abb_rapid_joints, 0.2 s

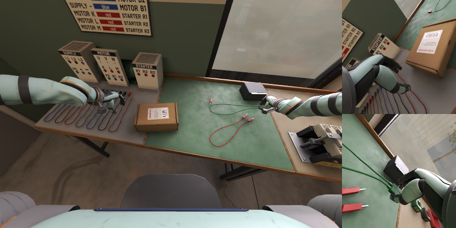R joints 95 78 -144 88 -3 -26 147, 522 -529 929, 20 -15 -97, 95 -20 23, 20, tips 13 23 104, 18 55 105, 3 56 104. L joints 102 85 -115 127 64 -39 71, 441 245 1021, 0 0 -100, -92 38 0, 44, tips 13 -11 104, 18 -68 105, 3 -68 105. Torso joints 314. Base. Head 0 50. Camera 100 0 1434, 59 0 -80, 0 -100 0
T_ROB_R: MoveAbsJ [95.3,77.9,-143.7,88.3,-2.8,-25.5,146.6], vmax, fine, tool0;
T_ROB_R: g_MoveTo 20.3;
T_ROB_R: Set_thumb [12.7,22.7,104.0];
T_ROB_R: Set_index [17.6,55.1,105.4];
T_ROB_R: Set_middle [3.4,56.2,104.4];
T_ROB_L: MoveAbsJ [101.9,84.7,-114.8,126.6,64.3,-39.2,71.4], vmax, fine, tool0;
T_ROB_L: g_MoveTo 44.5;
T_ROB_L: Set_thumb [12.5,-10.7,104.4];
T_ROB_L: Set_index [17.9,-67.6,105.4];
T_ROB_L: Set_middle [3.3,-67.9,105.1];
Set_torso [313.6];
Set_base [0.0,0.0,0.0];
Set_head [0.1,50.1];

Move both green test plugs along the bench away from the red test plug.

T_ROB_R: MoveAbsJ [99.6,82.9,-140.2,98.9,8.5,-40.0,136.4], vmax, fine, tool0;
T_ROB_R: g_MoveTo 5.1;
T_ROB_R: Set_thumb [14.7,35.2,100.6];
T_ROB_R: Set_index [17.1,45.7,102.2];
T_ROB_R: Set_middle [3.6,53.6,104.0];
T_ROB_L: MoveAbsJ [101.7,84.6,-114.8,126.5,64.0,-39.1,71.6], vmax, fine, tool0;
T_ROB_L: g_MoveTo 44.9;
T_ROB_L: Set_thumb [12.7,-10.4,104.4];
T_ROB_L: Set_index [17.8,-67.0,105.5];
T_ROB_L: Set_middle [3.4,-67.1,105.4];
Set_torso [314.6];
Set_base [0.0,0.1,0.0];
